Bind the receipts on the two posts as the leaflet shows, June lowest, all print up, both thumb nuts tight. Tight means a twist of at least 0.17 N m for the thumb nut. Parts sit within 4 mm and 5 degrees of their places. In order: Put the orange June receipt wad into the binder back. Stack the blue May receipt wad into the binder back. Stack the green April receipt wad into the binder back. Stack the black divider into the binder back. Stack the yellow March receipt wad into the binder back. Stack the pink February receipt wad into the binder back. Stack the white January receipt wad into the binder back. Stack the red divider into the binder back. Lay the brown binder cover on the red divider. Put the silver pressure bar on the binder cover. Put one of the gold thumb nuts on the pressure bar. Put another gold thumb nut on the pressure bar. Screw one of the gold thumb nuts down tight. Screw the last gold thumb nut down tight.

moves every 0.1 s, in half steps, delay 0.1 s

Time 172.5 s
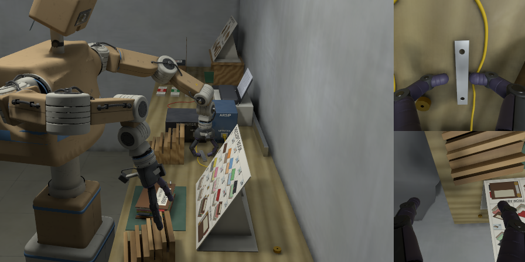C522 R483667510534594495513500599126t500428646i500572647e434583471 L513718703500600500402500480028t500521628i500476631e468615695

L483500497t500505503
L486498497
L492492498t500506503
L496490501t500506503
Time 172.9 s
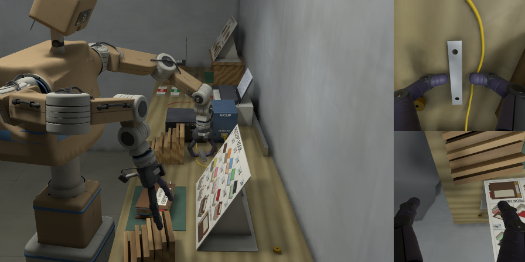C522 R483667510534594495513500599126t500428646i500572647e434583471 L511717703500600500402500480031t500524630i500476631e467613699

L503490501t500505502
L508492502t500501500
L511496502t500498499
L510500500
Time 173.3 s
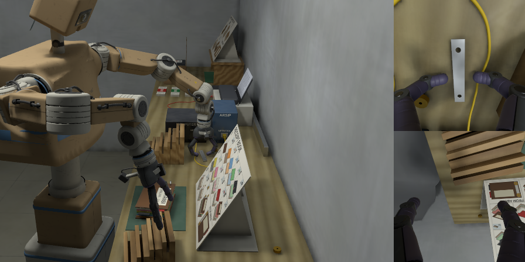C522 R483667510534594495514500599126t500428646i500572647e434583471 L513717703500600500402500480035t500528631i500476631e467613698

L504504499t500498499
L499506498
L497504499
L496502498
